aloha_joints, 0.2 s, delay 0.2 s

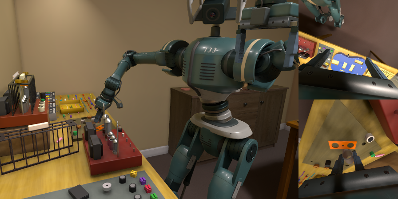R joints 80 77 -105 120 -130 72 -81, 404 -397 57, 29 -29 -91, 71 71 0, 28. L joints 23 126 11 122 -42 99 -148, 252 332 408, 0 0 -100, 0 100 0, 110. Torso joints 416. Base. Camera 767 612 437, -54 -80 -25, -83 56 2
[0.399, 2.200, 0.194, 2.131, -0.726, 1.726, -2.579, 1.00, 1.394, 1.341, -1.832, 2.095, -2.273, 1.260, -1.406, 0.26, 0.416, 0.000, 0.000, 0.000]

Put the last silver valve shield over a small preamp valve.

[0.400, 2.200, 0.194, 2.131, -0.726, 1.726, -2.579, 1.00, 1.437, 1.371, -1.765, 1.949, -1.880, 1.283, -1.554, 0.00, 0.416, 0.000, 0.000, 0.000]
